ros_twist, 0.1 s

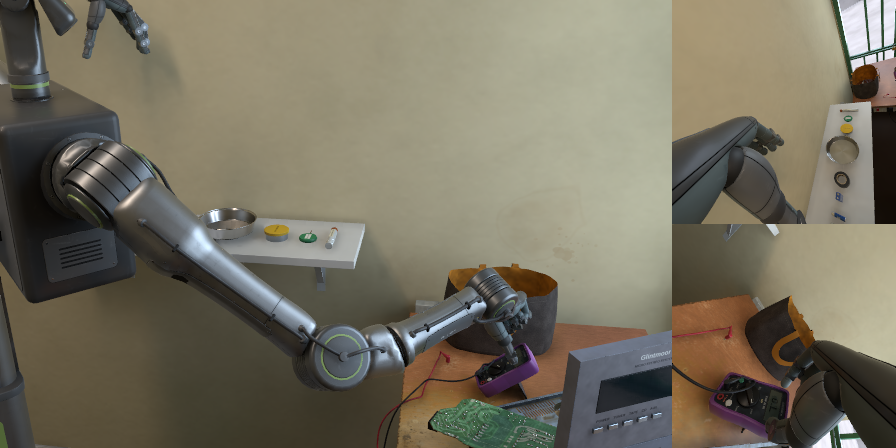R 795 -476 117, 39 -18 -90, 65 75 13, 31, tips 18 21 147, 19 87 149, 8 52 83, -12 48 74, -25 48 66. L 338 367 661, 0 0 -100, -100 0 0, 114, tips 18 13 147, 25 -124 148, 5 -124 149, -15 -125 145, -33 -123 122. Camera -229 -1247 889, 55 74 -38, 80 -60 0

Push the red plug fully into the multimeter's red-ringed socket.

right_twist: {linear: {x: -0.038, y: 0.030, z: 0.007}, angular: {x: 0.16, y: -0.16, z: -0.60}}
right_gripper: {position: 0.035}
right_thumb: {thumb_x: -0.002, thumb_y: 0.037, thumb_z: 0.003}
right_index: {index_x: 0.002, index_y: -0.036, index_z: 0.002}
right_middle: {middle_x: 0.000, middle_y: 0.000, middle_z: 0.000}
right_ring: {ring_x: 0.000, ring_y: 0.000, ring_z: 0.000}
right_little: {little_x: 0.000, little_y: 0.000, little_z: 0.000}
left_twist: {linear: {x: 0.000, y: 0.000, z: 0.000}, angular: {x: 0.00, y: 0.00, z: 0.00}}
left_gripper: {position: 0.114}
left_thumb: {thumb_x: 0.000, thumb_y: 0.000, thumb_z: 0.000}
left_index: {index_x: 0.000, index_y: 0.000, index_z: 0.000}
left_middle: {middle_x: 0.000, middle_y: 0.000, middle_z: 0.000}
left_ring: {ring_x: 0.000, ring_y: 0.000, ring_z: 0.000}
left_little: {little_x: 0.000, little_y: 0.000, little_z: 0.000}
